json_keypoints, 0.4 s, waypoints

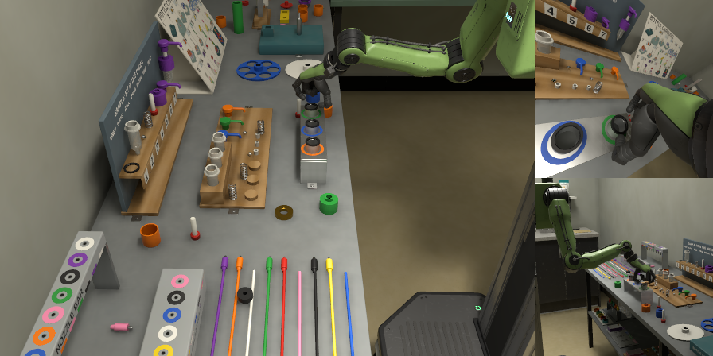R 470 -351 105, 0 0 -100, 76 -64 0, 31, tips 16 15 108, 16 78 108, 6 44 74, -10 40 66. Base. Camera 510 925 857, 6 -78 -62, -100 -5 -3
{"arm": {"points": [469.7, -350.8, 224.8, 450.0, -334.3, 104.9, 489.0, -367.3, 104.8], "thumb": [15.8, 14.9, 107.7], "index": [16.0, 78.2, 108.4], "middle": [6.1, 43.7, 73.8], "ring": [-10.1, 40.1, 65.6]}, "base": [0.0, 0.0, 0.000]}

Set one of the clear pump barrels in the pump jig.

{"arm": {"points": [469.3, -351.0, 248.1, 450.2, -333.9, 128.1, 488.1, -368.4, 128.1], "thumb": [15.7, 14.8, 107.7], "index": [16.0, 78.4, 108.4], "middle": [6.1, 43.8, 73.7], "ring": [-10.1, 40.1, 66.2]}}
